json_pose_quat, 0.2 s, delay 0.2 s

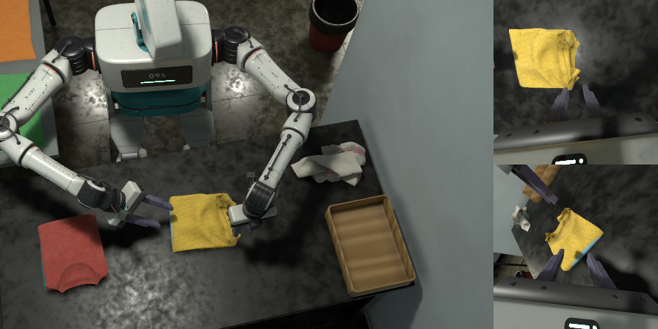R 499 -22 85, 3 69 -72, 52 -63 -58, 58. L 573 210 94, 0 -11 -99, -17 98 -11, 36. Base. Camera 1182 7 1882, -41 12 -90, 13 99 7
{"right": {"position": [0.499, -0.022, 0.085], "rotation": [0.355, -0.895, -0.244, -0.115], "gripper": 0.058}, "left": {"position": [0.573, 0.210, 0.094], "rotation": [0.004, 0.086, -0.995, 0.053], "gripper": 0.036}, "base": [0.000, 0.000, 0.000]}

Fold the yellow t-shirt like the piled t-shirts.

{"right": {"position": [0.502, -0.017, 0.064], "rotation": [0.389, -0.909, -0.133, -0.068]}}
